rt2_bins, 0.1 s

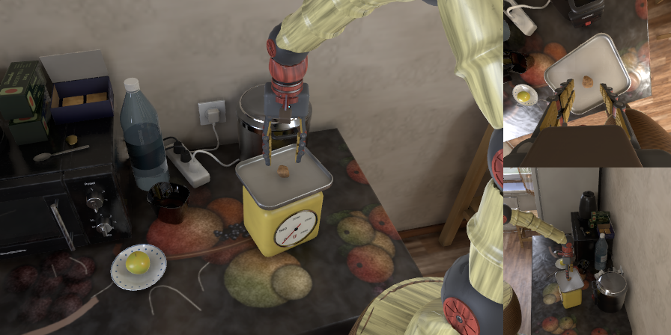R 496 -276 289, 0 0 -100, -87 -50 0, 56. Camera 125 420 976, 40 -61 -68, -84 -54 -1

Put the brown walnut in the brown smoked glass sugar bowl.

0 128 128 129 128 128 128 149
